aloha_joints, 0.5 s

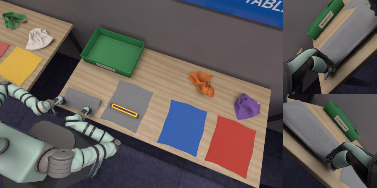R joints 33 39 -62 137 48 -126 122, 336 -104 25, 0 0 -100, 100 -1 0, 0, tips 12 34 104, 18 45 106, 3 44 105. L joints 50 43 -78 137 55 -124 138, 334 95 26, 0 0 -100, -100 0 0, 0, tips 12 -33 106, 17 -45 106, 4 -45 106. Torso joints 245. Base. Camera 242 -551 1122, 32 13 -94, 37 -93 0
[0.864, 0.759, -1.353, 2.393, 0.958, -2.158, 2.411, 0.00, 0.012, -0.033, 0.106, 0.017, -0.045, 0.106, 0.004, -0.045, 0.106, 0.568, 0.687, -1.076, 2.393, 0.845, -2.194, 2.125, 0.00, 0.012, 0.034, 0.104, 0.018, 0.045, 0.106, 0.003, 0.044, 0.105, 0.245, 0.000, 0.000, 0.000]

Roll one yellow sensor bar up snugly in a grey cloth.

[0.858, 0.763, -1.357, 2.407, 0.945, -2.161, 2.412, 0.24, 0.013, -0.023, 0.104, 0.017, -0.056, 0.105, 0.003, -0.056, 0.106, 0.560, 0.687, -1.076, 2.403, 0.846, -2.206, 2.130, 0.26, 0.012, 0.022, 0.104, 0.018, 0.056, 0.105, 0.003, 0.056, 0.105, 0.245, 0.000, 0.000, 0.000]
